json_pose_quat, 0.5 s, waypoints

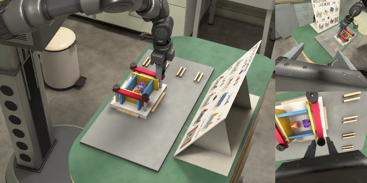R 531 -24 107, 0 0 -100, 11 99 0, 35. L 510 370 295, 43 -68 -59, -85 -53 0, 110. Base. Camera 821 -1314 1246, -21 70 -68, 96 28 -1
{"right": {"position": [0.531, -0.024, 0.107], "rotation": [0.001, 0.054, 0.999, 0.000], "gripper": 0.035}, "left": {"position": [0.510, 0.370, 0.295], "rotation": [0.219, 0.780, -0.431, 0.397], "gripper": 0.110}, "base": [0.000, 0.000, 0.000]}

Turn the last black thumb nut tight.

{"right": {"position": [0.531, -0.024, 0.106], "gripper": 0.022}}
